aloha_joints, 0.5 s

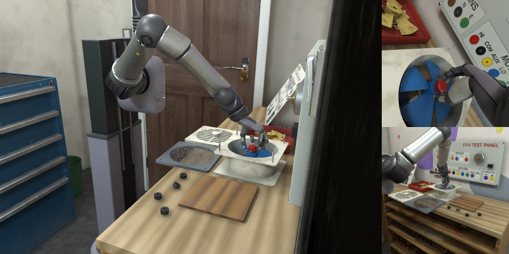R joints 138 25 23 111 -104 -19 74, 530 -96 77, 0 0 -100, 96 28 0, 34, tips 12 16 104, 20 62 105, 6 63 105, -9 34 55. Torso joints 697. Base. Camera 717 -1015 463, -39 86 -33, 91 41 0
[2.417, 0.429, 0.396, 1.938, -1.813, -0.333, 1.289, 0.42, 0.012, 0.016, 0.104, 0.020, 0.062, 0.105, 0.006, 0.063, 0.105, -0.009, 0.034, 0.055, 0.697, 0.000, 0.000, 0.000]

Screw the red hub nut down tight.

[2.155, 0.769, 0.746, 1.779, -1.129, -0.487, -0.133, 0.42, 0.012, 0.016, 0.105, 0.020, 0.062, 0.105, 0.006, 0.063, 0.105, -0.009, 0.034, 0.055, 0.696, 0.000, 0.000, 0.000]
